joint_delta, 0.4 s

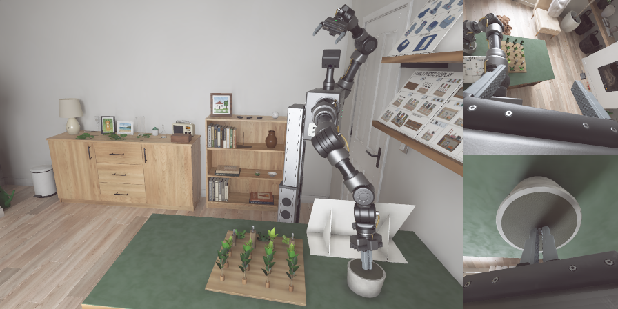R joints 46 80 -95 77 -32 -8 138, 342 -714 897, 17 -19 -97, 77 64 1, 7. L joints 154 -6 -39 77 -57 44 159, 33 -176 1772, -33 -74 -59, -93 13 35, 110. Torso joints 931. Base. Camera 248 -1785 1627, -39 87 -29, 91 41 1

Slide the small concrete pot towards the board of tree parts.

R431566476549587513496493 L501501502503500499503500 B500500500
